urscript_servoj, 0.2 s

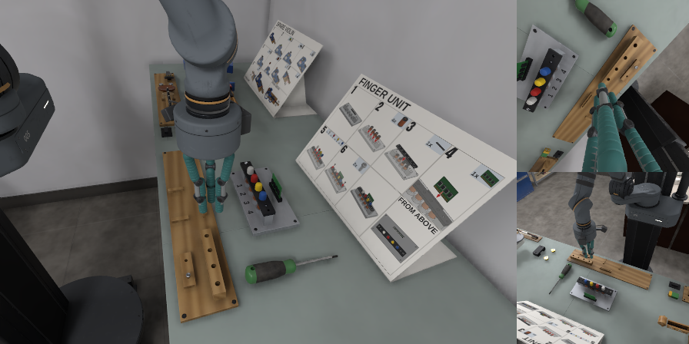R joints 51 -41 26 123 -8 35 -9, 461 -172 110, 0 1 -100, -19 -98 -1, 19. Torso joints 820. Base. Camera 405 -547 493, 29 73 -62, 95 -30 8
servoj([0.8853, -0.7135, 0.4607, 2.1517, -0.1467, 0.6166, -0.1509])
rq_move(216)
set_torso([0.820])
set_base([0.000, 0.000, 0.0000])

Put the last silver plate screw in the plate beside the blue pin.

servoj([0.9730, -0.7459, 0.4613, 2.1639, -0.1473, 0.6041, -0.5920])
set_base([0.000, 0.000, 0.0002])
